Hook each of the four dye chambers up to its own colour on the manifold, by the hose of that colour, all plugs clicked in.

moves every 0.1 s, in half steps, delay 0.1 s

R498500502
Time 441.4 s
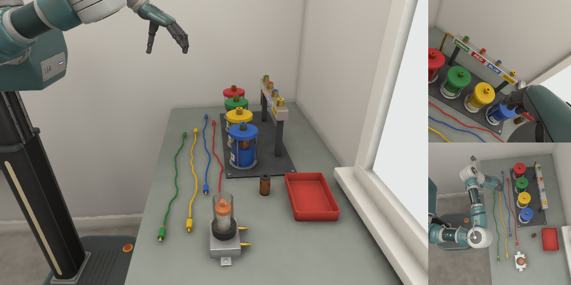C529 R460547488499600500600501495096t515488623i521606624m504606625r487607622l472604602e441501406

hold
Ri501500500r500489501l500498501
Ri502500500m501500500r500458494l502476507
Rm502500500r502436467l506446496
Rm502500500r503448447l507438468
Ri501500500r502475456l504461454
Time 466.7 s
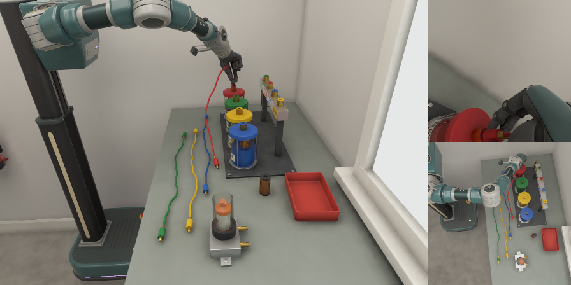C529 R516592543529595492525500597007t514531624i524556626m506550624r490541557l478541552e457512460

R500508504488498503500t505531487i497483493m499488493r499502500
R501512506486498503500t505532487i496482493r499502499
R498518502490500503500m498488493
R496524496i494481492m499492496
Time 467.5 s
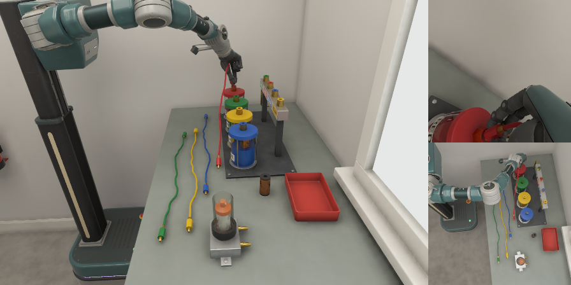C529 R516593544528595486525507597000t511536623i527556626m506544622r490543556l478541551e458513464

hold
R493536493
hold
hold
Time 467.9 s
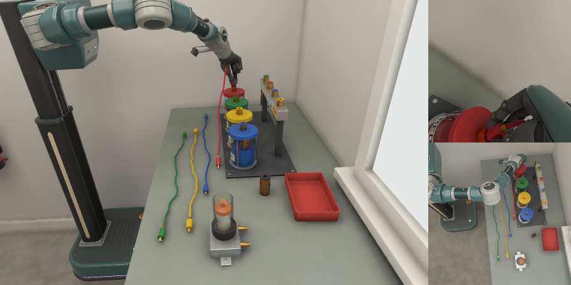C529 R516595544528595487525506597000t510536623i526556626m505544621r490543556l478541551e458513463

R495532494
R496518498t507524491i494482494m500494497e500502504
R496502500498500500500t507521492i495484494m500495498
R496502500499500486500t506519494i495485495m500496499e497492492
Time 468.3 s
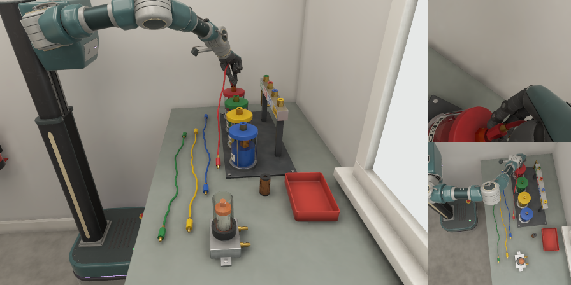C529 R515594544527595486525507597000t510536623i526557627m505544622r490543556l478541551e458513464

R496506498499500470500t506517495m501497499e497488492
R494508497499498464500i496486495
R496508496501496466500t505517495e498542462
R497510494500498464500e499582450
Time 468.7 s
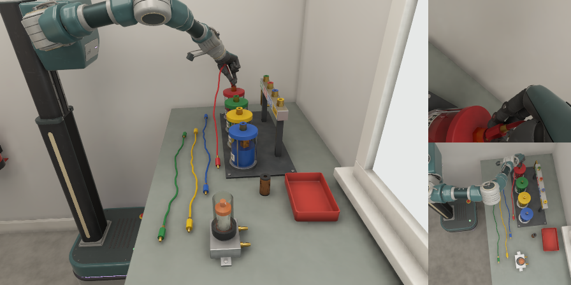C529 R515594544543589486525503597001t511535624i525558627m505544623r490543556l478541551e457510462

R499510494502498462500t505516495
R501510494501500468500t504514496i495488496m500499499r500500501l500500501
R504508496500500482500t504506498i497495497m501507501r500500503l501499503
Rt503497500i498504499m501517502r500498505l501498507
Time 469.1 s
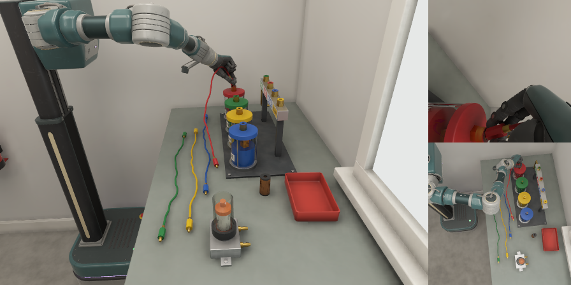C529 R515594544564576489522495597000t512536624i527557627m506545623r490543556l478541551e457525453

Rt503493500i498507498m501519502r500497508l500499505
Rt503492501m500515502r500498506l500499503
Ri499506499m500506501r500499505l500500502
Rt500498500i499502499
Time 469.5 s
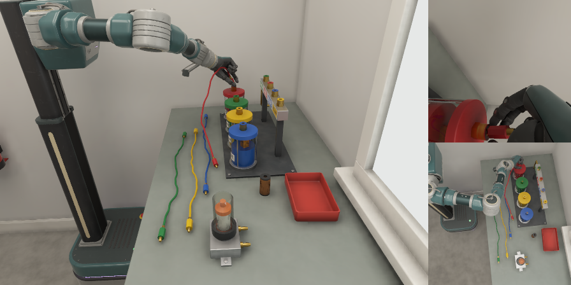C529 R516595543565575489522495597018t515530624i524563625m507563625r490540564l478540557e456527452

Ri499500500l501500502
Rt500501500
Rt500501500i500499501
hold
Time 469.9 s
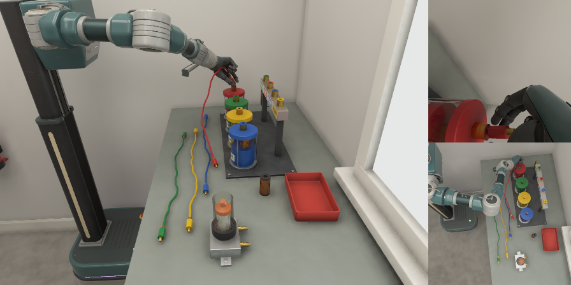C529 R516595543566575489522495597022t515528624i523565625m507565626r490540566l479539559e456527452

hold
hold
R490488503498504504500
R482478506497506506500t500503500i500496500m500497500
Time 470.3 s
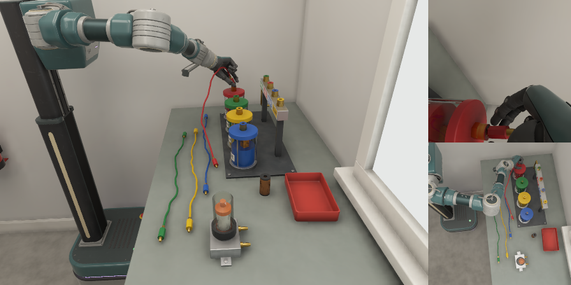C529 R516595543566575489522495597021t515529624i523565626m507565626r490540566l479539559e456527452

R486482505498504504500t500505500i500494500m500494500
R494494503i500494500
Rt500499500i500493500m500494500
Rt500499500i500498500m500494500
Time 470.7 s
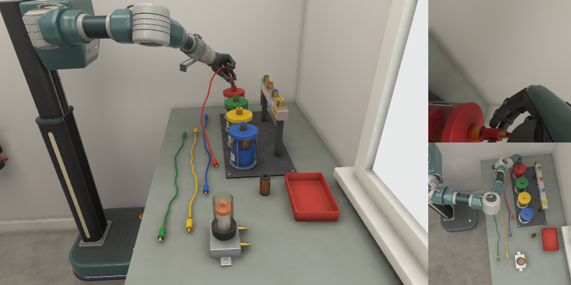C529 R514592543563576487525496597014t515531625i524560626m507560626r490540567l479539559e456523453

Ri500499499m500494500
Rm500494500
Rm500494499
Rt500506498i500496499m499498498r500500499
